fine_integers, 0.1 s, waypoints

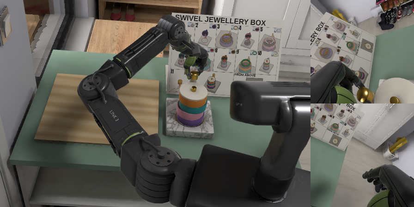R 382 -142 321, 0 0 -100, 100 0 0, 96, tips 15 -12 123, 21 106 124, 4 106 125, -13 107 122, -28 104 102. L 575 253 175, 0 0 -100, -78 62 0, 10, tips 15 -31 123, 15 -67 125, 7 -45 63, -10 -43 56, -22 -42 51. Base. Camera -504 105 951, 74 19 -65, 30 -95 7
38187,-14161,32056,-22217,-22201,31,9600,1495,-1205,12306,2111,10565,12424,395,10633,12532,-1254,10669,12163,-2815,10436,10223,57459,25295,17477,-13606,28287,-10,989,1540,-3091,12336,1476,-6697,12477,652,-4465,6300,-1004,-4275,5606,-2175,-4155,5082,0,0,0

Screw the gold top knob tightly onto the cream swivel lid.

38166,-14226,32053,-22214,-22214,9,9600,1492,-1200,12307,2112,10562,12425,393,10631,12533,-1256,10666,12164,-2816,10434,10224,57354,25192,17502,-7194,30563,40,0,1741,-5439,11438,1973,-4119,11479,648,-4405,6380,-973,-4255,5626,-2121,-4112,5104,-11,-20,2
